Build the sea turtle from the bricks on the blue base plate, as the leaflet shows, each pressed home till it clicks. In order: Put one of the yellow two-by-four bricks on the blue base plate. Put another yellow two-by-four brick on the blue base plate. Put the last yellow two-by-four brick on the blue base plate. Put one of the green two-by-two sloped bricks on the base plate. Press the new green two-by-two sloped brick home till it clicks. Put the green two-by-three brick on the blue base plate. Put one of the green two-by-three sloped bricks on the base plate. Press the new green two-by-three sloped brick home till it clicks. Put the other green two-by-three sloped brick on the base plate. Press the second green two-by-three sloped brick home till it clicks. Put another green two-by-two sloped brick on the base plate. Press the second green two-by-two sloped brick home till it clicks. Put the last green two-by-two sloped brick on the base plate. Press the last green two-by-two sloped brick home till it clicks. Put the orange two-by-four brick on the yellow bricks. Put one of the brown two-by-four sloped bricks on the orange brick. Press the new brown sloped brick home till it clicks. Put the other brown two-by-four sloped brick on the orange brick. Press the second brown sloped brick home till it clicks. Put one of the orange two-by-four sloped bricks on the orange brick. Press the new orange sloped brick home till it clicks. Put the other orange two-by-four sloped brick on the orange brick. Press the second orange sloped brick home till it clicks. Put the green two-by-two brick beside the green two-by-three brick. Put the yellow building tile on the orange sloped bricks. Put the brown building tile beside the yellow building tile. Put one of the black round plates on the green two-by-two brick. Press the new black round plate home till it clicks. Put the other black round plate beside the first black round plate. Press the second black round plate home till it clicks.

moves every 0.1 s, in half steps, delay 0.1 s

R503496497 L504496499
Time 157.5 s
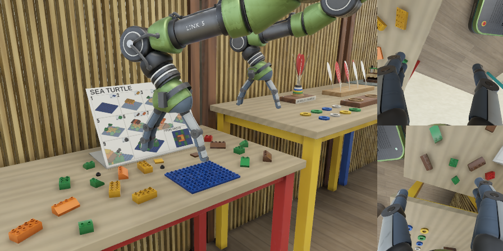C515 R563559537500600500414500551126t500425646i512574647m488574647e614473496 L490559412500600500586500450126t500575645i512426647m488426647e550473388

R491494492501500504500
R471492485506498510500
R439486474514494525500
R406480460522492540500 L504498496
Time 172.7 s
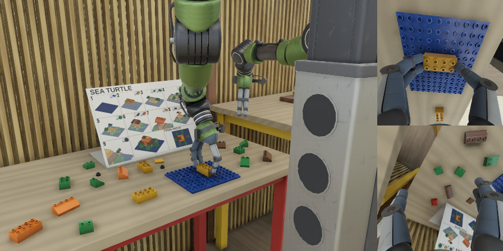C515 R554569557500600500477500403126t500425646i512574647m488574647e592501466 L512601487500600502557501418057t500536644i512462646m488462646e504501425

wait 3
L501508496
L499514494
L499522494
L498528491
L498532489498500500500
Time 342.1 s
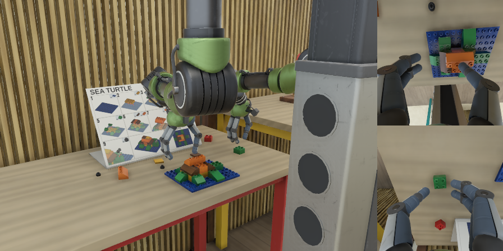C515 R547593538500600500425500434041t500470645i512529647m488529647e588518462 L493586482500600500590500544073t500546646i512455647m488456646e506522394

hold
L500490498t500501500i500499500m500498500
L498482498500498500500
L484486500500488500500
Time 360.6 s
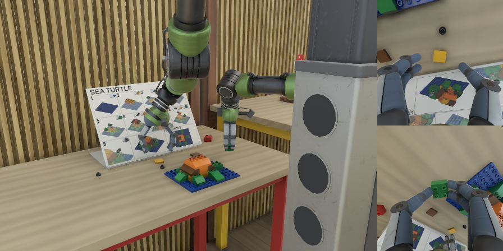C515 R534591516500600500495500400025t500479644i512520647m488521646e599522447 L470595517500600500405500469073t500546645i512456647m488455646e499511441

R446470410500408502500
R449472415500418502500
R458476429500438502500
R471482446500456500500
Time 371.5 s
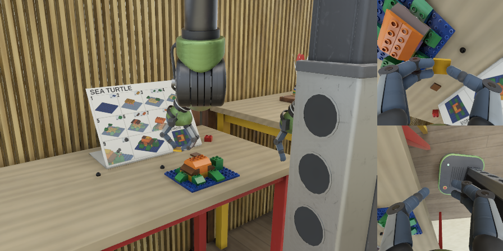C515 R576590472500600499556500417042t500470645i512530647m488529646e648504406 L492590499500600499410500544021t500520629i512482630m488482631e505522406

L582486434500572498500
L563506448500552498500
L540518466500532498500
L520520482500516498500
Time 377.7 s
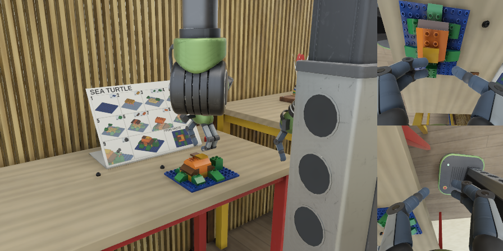C515 R576590472500600500556500417042t500470645i512530647m488529646e648504406 L508587496498600500441499581041t500530629i512471631m488472630e505522397

L483546662
L484548646502498498500
L488544612
L492538574
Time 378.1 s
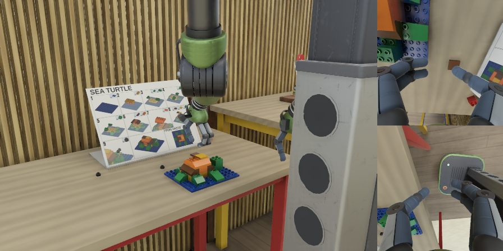C515 R576590473500600499556500417042t500470645i512530647m488529646e649504407 L505594522499600499440500580042t500530629i512471631m488471631e508518425

L496526538
hold
hold
hold
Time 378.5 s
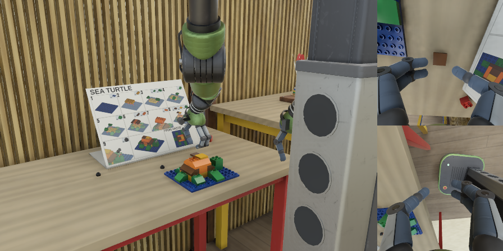C515 R576590473500600499556500417042t500470645i512530647m488529646e649504406 L504600532500600500440500580042t500530629i512471631m488471631e508513438

hold
hold
hold
L500514498500500498500
L500530498
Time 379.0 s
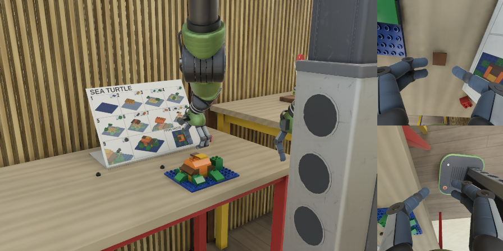C515 R576590473500600499556500417042t500470645i512530647m488529646e648504406 L504600532500600500440500580042t500530629i512471631m488471631e508513438

L501544496
L500546498
L500538498
L500528498
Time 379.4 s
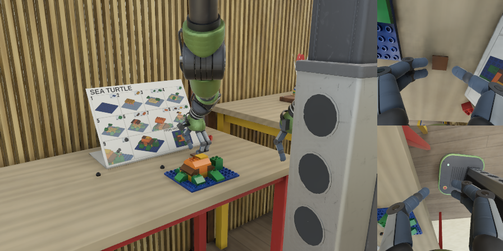C515 R576590472500600499556500417042t500470645i512530647m488529646e648504406 L504606532500600500440500580042t500530629i512471631m488471631e508511441

L500514498
hold
Lt500501501
hold
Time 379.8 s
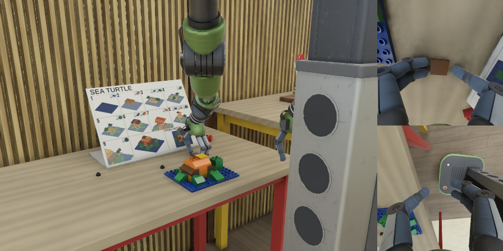C515 R576590472500600499556500417042t500470645i512530647m488529646e649504406 L504609532500600500440500580041t500530629i512471631m488471631e509510444

hold
Lt500496501i500505500m500505500
hold
Lt500495500i500505500m500505500
Lt500495500i500505500m500505500
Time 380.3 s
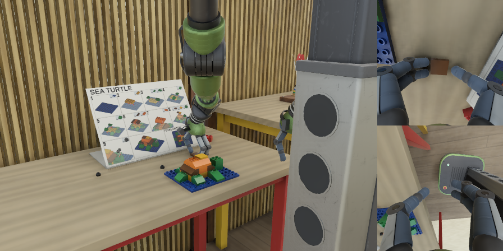C515 R576590472500600499556500417042t500470645i512530647m488529646e648504406 L504609533500600501440499580036t500528629i512474631m488474631e509510444

L499500494t500495500i500505500m500505500
Lt500495500i500505500m500505500
Lt500500501i500505500m500505500
Lt500499499i500501499m500501499
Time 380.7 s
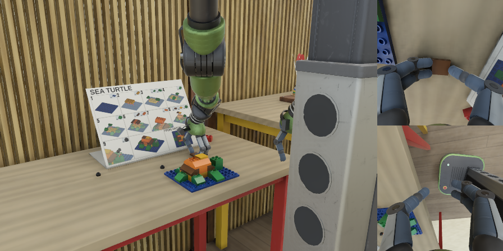C515 R576590473500600499556500417042t500470645i512530647m488529646e648504406 L504609532500600501440500580027t500523629i512479631m488479631e509510443

Lt500497498i500502499m500501499
L498502498t500496498i500501499
Li500502499m500502499
hold
hold
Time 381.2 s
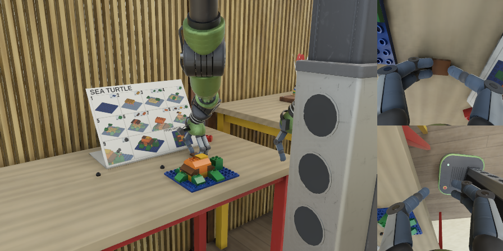C515 R576590472500600499556500417042t500470645i512530647m488529646e648504406 L504609532500600500440500580025t500522628i512480630m488480630e509510444

L500498498
L500494498
hold
hold
L498496498t500498500m500502500
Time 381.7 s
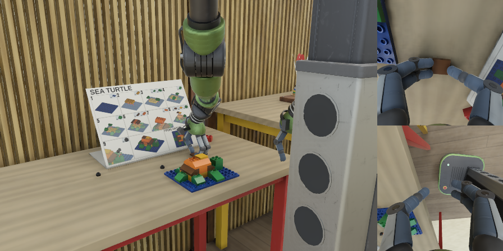C515 R576590472500600499556500417042t500470645i512530647m488529646e648504406 L504609532500600500440500580023t500521628i512481630m488480630e509510443

hold
L498496498500498500500t500498500i500502500
L500496498m500502500
L500490498t500498500i500502500
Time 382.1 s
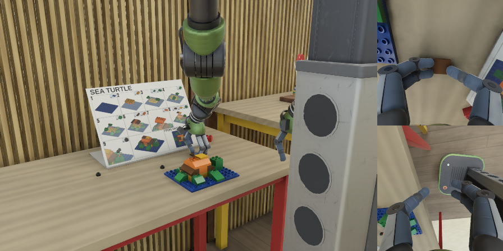C515 R576590472500600499556500417042t500470645i512530647m488529646e648504406 L504608532500600500440500580021t500520628i512481630m488481630e509510443

L500482498i500503499m500502499
L499464494
L498448483t500497499m500503499
L497428450500502500500
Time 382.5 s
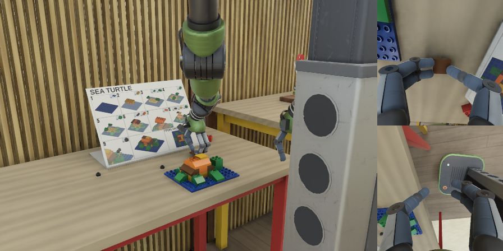C515 R576590473500600499556500417042t500470645i512530647m488529646e649504406 L504605532500600500439500579021t500520629i512482630m488482630e509511441

L493420412
L491426375
L489438352500504500500
L488452340
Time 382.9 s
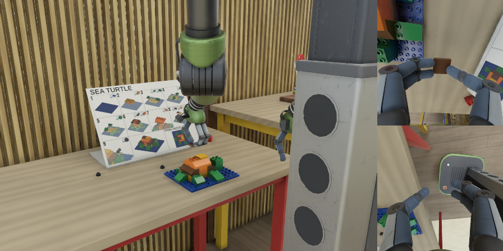C515 R576590472500600499556500417042t500470645i512530647m488529646e649504406 L503593518500600500440500580021t500520629i512482630m488482630e507518423

L489460338498504500500
L489474344
L490488359
L493508394
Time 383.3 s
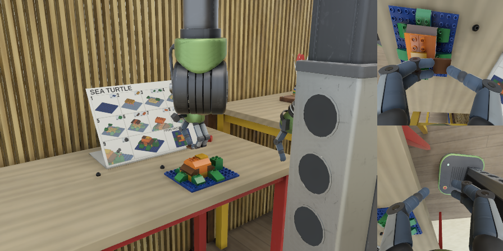C515 R576590472500600499556500417042t500470645i512530647m488529646e648504406 L502587493500600500442500581021t500520629i512482630m488482630e505522396

L495520431
L497522467
L499514485
hold
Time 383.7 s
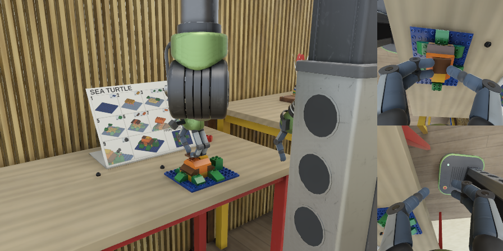C515 R576590472500600500556500417042t500470645i512530647m488529646e648504406 L501589481500600500442500581021t500520629i512482630m488482630e504521382

hold
L500500500500502500500
hold
hold
hold
